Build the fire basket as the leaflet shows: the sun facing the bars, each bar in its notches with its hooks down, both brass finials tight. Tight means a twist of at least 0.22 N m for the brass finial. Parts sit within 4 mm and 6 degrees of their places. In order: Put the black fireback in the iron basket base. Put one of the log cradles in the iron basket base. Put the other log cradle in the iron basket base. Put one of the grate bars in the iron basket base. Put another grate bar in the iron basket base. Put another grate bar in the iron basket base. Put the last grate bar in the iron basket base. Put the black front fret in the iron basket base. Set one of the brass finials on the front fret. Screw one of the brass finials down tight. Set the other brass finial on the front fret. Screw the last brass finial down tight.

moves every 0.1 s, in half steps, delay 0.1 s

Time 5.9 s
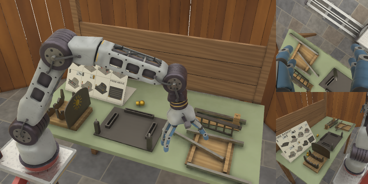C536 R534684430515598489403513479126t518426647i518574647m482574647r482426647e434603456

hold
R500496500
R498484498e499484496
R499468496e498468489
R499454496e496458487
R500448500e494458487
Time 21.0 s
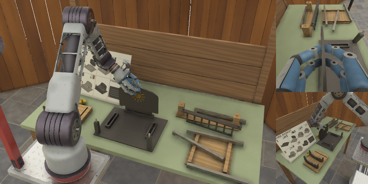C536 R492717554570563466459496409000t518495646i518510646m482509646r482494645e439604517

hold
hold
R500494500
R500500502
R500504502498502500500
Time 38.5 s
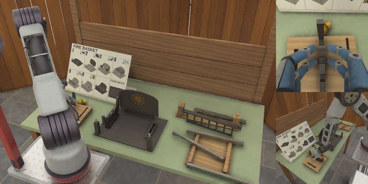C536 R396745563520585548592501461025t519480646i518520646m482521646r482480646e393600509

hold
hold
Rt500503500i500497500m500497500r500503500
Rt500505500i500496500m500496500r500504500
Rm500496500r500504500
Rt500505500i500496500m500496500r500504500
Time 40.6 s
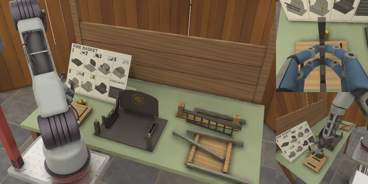C536 R397727562520585549592501461005t519491645i518512645m482511646r482490646e397589499

R582424472
R608456465498502500500
R617478460
R619492459
R623498459
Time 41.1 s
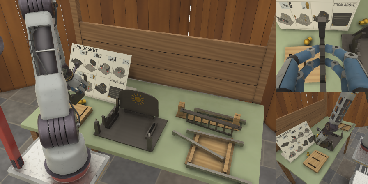C536 R421713554520585549592501461005t519491645i518512645m482511646r482490646e414574484

R623500461
R623498463
R621498463500502498500
R621496463
R621496459
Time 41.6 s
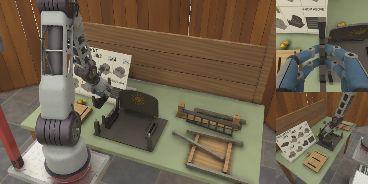C536 R454713544521585549592501460005t519491645i518512645m482511646r482490646e432572480

R622496457
R620496455
R618496452
R614498452
R610500453
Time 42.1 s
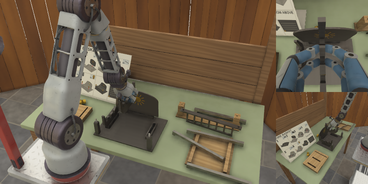C536 R486713533521585549592501460005t519491645i518512645m482511646r482490646e451572474

R603510458
R594526464498502500500
R574544475
R548560482
R522568490
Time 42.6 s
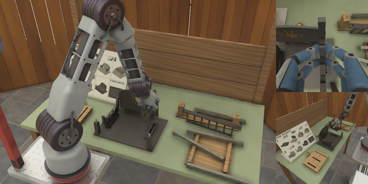C536 R509719524521585549591501459005t519491645i518512645m482511646r482490646e469578471

R507570495
R500560498
R498546500
R498526500
hold
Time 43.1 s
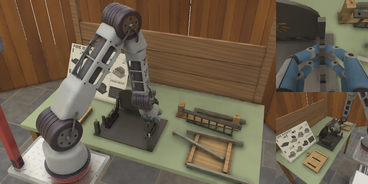C536 R512736523521585549591501459005t519491645i518512645m482511646r482490646e483591479

hold
hold
R498496498
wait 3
R498496498498500502500
hold
hold
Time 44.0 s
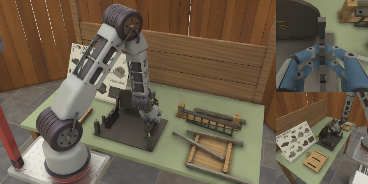C536 R512738523521585549591501459005t519491645i518512645m482511646r482490646e484592480

Ri500458469r500540471
hold
R500500500498500500500
R498506502496500499500
R497508504494500499500
R498508502
R500506500496498501500
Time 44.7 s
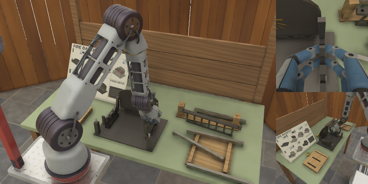C536 R512740523522586547591499459005t519491645i518511645m482511646r482490646e484593482

R500508500
R500506500498500500500
R498508500
R498508498
R498508498
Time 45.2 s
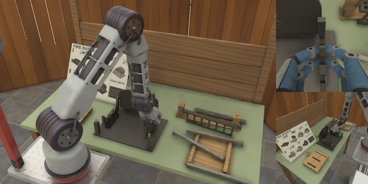C536 R512742523521586546591499460005t519491645i518511645m482511646r482490646e485595484

R498506498
R500506500
R500508500
R500508500
R500504498
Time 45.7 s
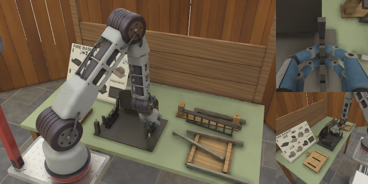C536 R512745523522586546591499460005t519490645i518511645m482511646r482490646e487598485

hold
hold
R500496500
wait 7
R498498498t500527483i500461473m500462474r500537475
R498504500500500500500t500513494i500480491m500481491r500518491
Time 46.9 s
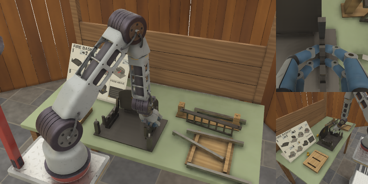C536 R512746523521586546591499460005t519491645i518511645m482511646r482490646e487599485

Rt500499500i500499500m500499500r500501500
R500504500i500501500m500501500r500499500
hold
R500502500t500500499r500500499
R498484500t500499500i500501500m500501500r500499500
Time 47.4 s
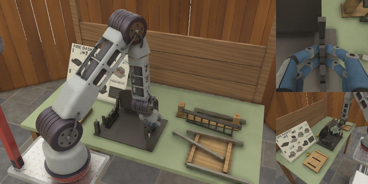C536 R512746523522586546591499460010t519488646i518514646m482514646r482488646e487599485

R500462500t500494500i500505500m500505500r500494500
R505440497502504500500t500489501i500511500m500510500r500488500
R518432491502510498500t500487501i500513500m500512500r500487500
R555448479508530491500
R593472468513550486500t500495500i500504500
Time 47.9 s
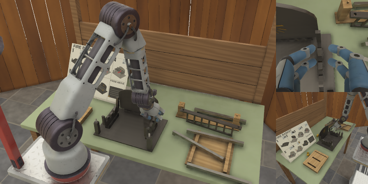C536 R515734522525585546589498454032t519476647i518524646m482523646r482477646e481590479

R615492460517560485500
R620498457517564483500
R622502457517566483500
R622502457517566483500
R622502457516566480500
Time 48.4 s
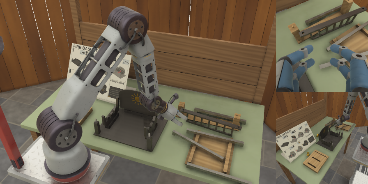C536 R542731513556574537556499417038t519473646i518527646m482527646r482474646e488593476

R619502459516566480500
R619504459515566482500
R617510460515564482500
R601524468513554484500
R580536474510544488500
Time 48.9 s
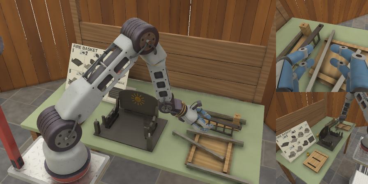C536 R578732500581559503497510401038t519473646i518527646m482527646r482473646e498605480

R548540484508528491500
R521536494
R507522497500504498500
hold
hold
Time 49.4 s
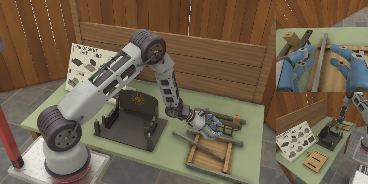C536 R587740497583555492480515403038t519473646i518527646m482527646r482474646e505617483

hold
hold
hold
R500502502
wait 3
Rt500499500i500492502m500492502r500499500
hold
Ri500492502m500491501
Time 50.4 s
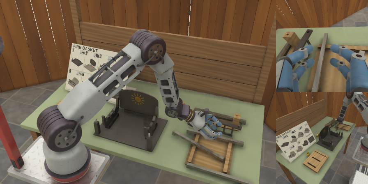C536 R587740497583555492480515403037t519473646i518526646m482526647r482473646e505618483

Ri500489500m500488499
Ri500488498m500488498
Ri500490498
Ri500494499
hold
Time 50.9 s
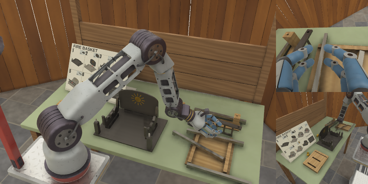C536 R587740497583555492480515403022t519472646i518510647m482510647r482473646e505618483

hold
R502512500
R502526500
R504538501
R504544499
